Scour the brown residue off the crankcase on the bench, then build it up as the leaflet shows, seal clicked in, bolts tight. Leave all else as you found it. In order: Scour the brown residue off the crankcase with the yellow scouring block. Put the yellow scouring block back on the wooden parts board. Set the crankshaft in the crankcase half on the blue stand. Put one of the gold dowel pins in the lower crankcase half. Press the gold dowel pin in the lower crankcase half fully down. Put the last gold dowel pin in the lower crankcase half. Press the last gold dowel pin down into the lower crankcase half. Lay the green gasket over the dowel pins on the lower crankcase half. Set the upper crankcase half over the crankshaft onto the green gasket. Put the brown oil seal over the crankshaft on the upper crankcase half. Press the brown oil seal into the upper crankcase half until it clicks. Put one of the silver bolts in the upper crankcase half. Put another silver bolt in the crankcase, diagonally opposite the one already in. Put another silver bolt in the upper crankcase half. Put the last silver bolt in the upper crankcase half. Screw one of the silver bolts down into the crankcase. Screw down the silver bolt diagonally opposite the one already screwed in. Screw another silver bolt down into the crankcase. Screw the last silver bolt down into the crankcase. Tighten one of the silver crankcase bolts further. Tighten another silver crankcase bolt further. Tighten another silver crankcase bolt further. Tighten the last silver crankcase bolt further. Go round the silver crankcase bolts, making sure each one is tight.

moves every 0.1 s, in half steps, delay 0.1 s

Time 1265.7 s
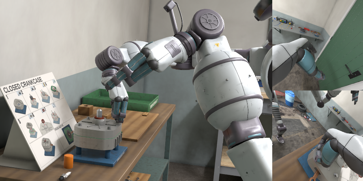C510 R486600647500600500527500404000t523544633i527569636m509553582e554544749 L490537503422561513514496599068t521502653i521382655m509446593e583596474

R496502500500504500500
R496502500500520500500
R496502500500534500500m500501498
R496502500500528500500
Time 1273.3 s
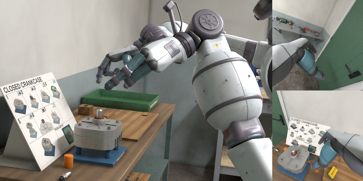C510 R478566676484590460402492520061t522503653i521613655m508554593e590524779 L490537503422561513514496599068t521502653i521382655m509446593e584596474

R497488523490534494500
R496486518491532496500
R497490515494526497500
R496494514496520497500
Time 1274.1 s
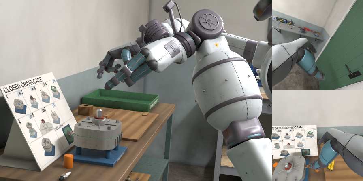C510 R477562682473587458415500553061t522503653i521613655m508554593e590523778 L490537503422561513514496599068t521502653i521382655m509446593e583596474

hold
hold
hold
hold
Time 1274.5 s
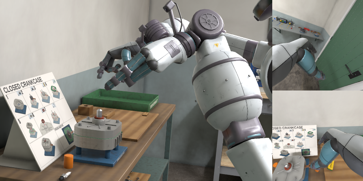C510 R477562682473587458415500553061t522503653i521613655m508554593e590523778 L490537503422561513514496599068t521502653i521382655m509446593e583596474

hold
hold
hold
hold
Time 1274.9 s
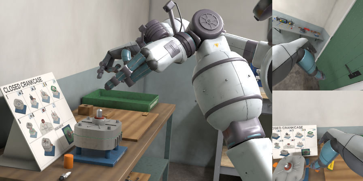C510 R477562682473587458415500553061t522503653i521613655m508554593e590523778 L490537503422561513514496599068t521502653i521382655m509446593e583596474

done
